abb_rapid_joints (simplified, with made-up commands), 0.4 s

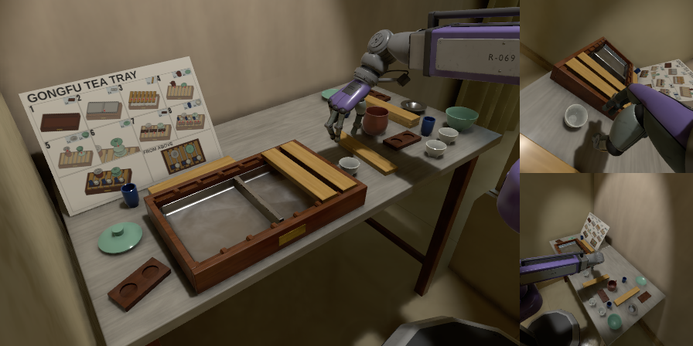R joints 11 78 26 39 -80 -97, 546 25 102, 0 1 -100, 19 98 1, 45, tips 15 18 122, 22 79 123, 4 78 123, -7 29 65, -16 31 56. Torso joints 683. Base. Camera 55 735 575, 62 -53 -58, -66 -75 -3
MoveAbsJ [10.5,78.4,26.3,38.5,-80.5,-96.8], v10, fine, tool0;
g_MoveTo 45.3;
Set_thumb [15.3,17.9,122.0];
Set_index [21.6,78.5,123.3];
Set_middle [4.2,78.0,122.9];
Set_ring [-7.2,28.9,64.8];
Set_little [-15.7,30.8,56.1];
Set_torso [682.6];
Set_base [0.0,0.0,0.0];

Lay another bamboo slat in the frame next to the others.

MoveAbsJ [19.4,76.6,48.4,37.3,-83.4,-103.1], v300, fine, tool0;
g_MoveTo 45.2;
Set_thumb [15.3,18.1,122.0];
Set_index [21.9,78.5,123.3];
Set_ring [-7.6,29.0,63.3];
Set_little [-14.9,30.9,56.5];
